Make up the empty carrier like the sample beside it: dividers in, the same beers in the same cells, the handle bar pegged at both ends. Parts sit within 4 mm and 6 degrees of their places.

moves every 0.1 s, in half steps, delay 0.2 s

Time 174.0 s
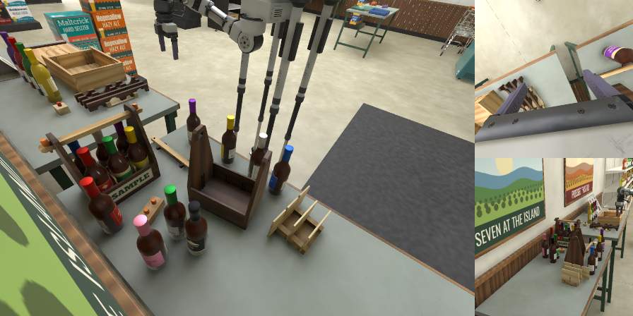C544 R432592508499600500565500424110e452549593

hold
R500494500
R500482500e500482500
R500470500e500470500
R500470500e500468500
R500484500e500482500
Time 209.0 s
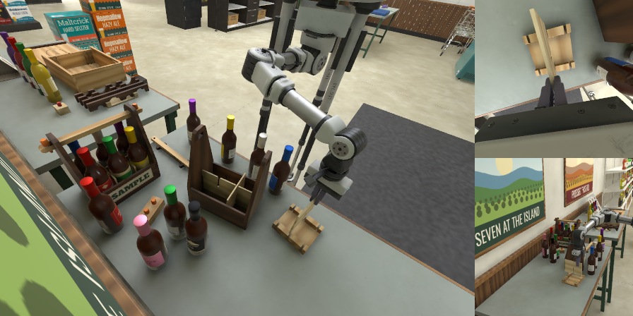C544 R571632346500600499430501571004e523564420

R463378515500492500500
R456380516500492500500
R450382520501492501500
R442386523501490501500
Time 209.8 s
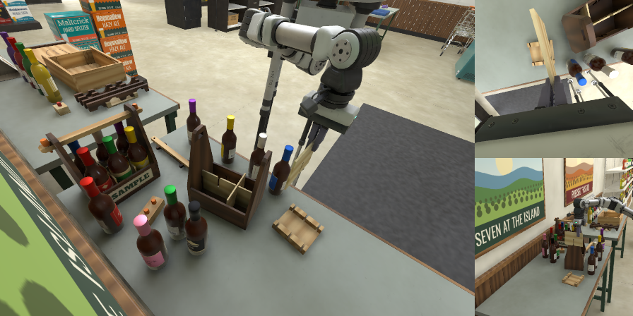C544 R553584353500600499422501563004e519541434

R406452542500490500500e473496551
R400486545501490501500
R401518548501490501500
R405550546500492500500
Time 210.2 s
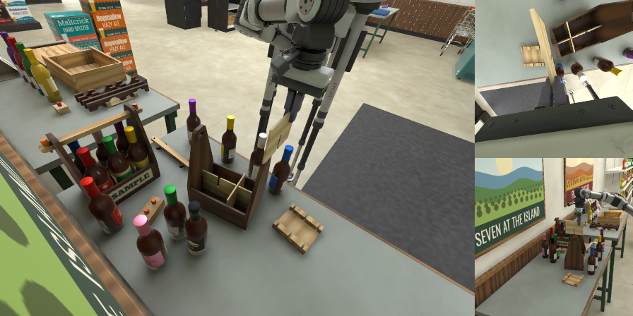C544 R532571362500600499417501556004e513537447

R412572544500492500500
R419588540501492501500
R427598536501492501500
R435606533500492500500
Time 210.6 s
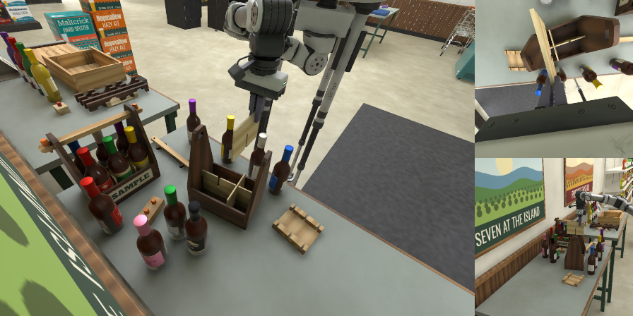C544 R514584371500600499414500551004e504545459

R444610530500492500500
R457608523500494500500
R470600516499496501500
R482580508
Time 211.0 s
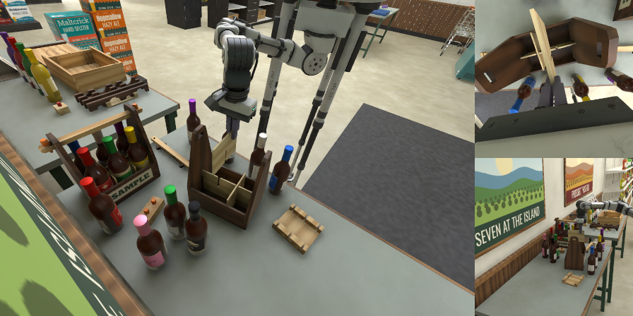C544 R503606377500600499411501546004e499557467

R494556503
R500530500
hold
hold
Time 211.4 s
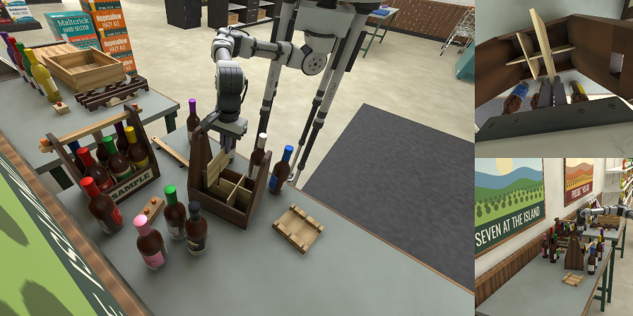C544 R501619378500600499411500546004e498563468

hold
hold
R503510503496498502500
R503522506492498506500
R503532508489500506500
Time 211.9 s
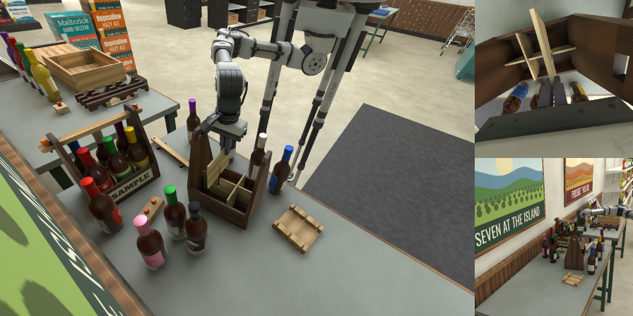C544 R501619378499600498411500545004e498563469

R503534506488500505500
R500532503492500503500
R500526500
R501518501
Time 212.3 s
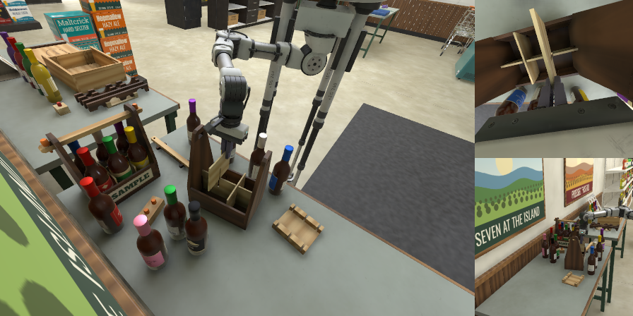C544 R501626380496599490411500545004e497566474

R503512503504500498500
R500508500508500497500
R497508494511500494500
R497514494511500494500
